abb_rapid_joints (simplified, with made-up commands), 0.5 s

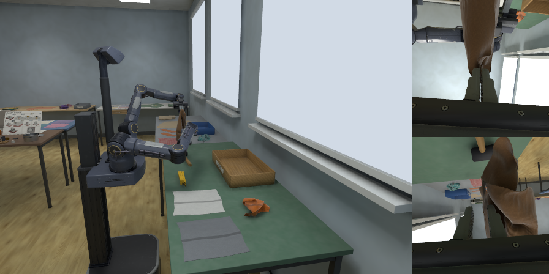R joints 18 91 87 88 -71 48 -30, 487 180 233, -2 89 -46, -100 -2 0, 21. L joints 52 24 40 80 35 93 -103, 453 243 414, 2 -95 -32, 100 2 -1, 2. Torso joints 595. Base. Camera 313 -1622 688, 17 95 -25, 99 -17 0
T_ROB_R: MoveAbsJ [18.4,91.0,86.7,87.9,-70.5,47.8,-30.0], v10, fine, tool0;
T_ROB_R: g_MoveTo 21.3;
T_ROB_L: MoveAbsJ [51.9,23.8,40.5,79.6,34.8,93.2,-103.0], v10, fine, tool0;
T_ROB_L: g_MoveTo 2.1;
Set_torso [594.6];
Set_base [0.0,0.0,0.0];

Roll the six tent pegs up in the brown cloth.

T_ROB_R: MoveAbsJ [19.7,93.5,85.7,88.1,-72.1,47.2,-31.4], v50, fine, tool0;
T_ROB_R: g_MoveTo 16.0;
T_ROB_L: MoveAbsJ [51.9,23.9,40.5,79.5,34.8,93.2,-103.0], v10, fine, tool0;
T_ROB_L: g_MoveTo 0.0;
Set_base [0.0,-0.1,0.0];
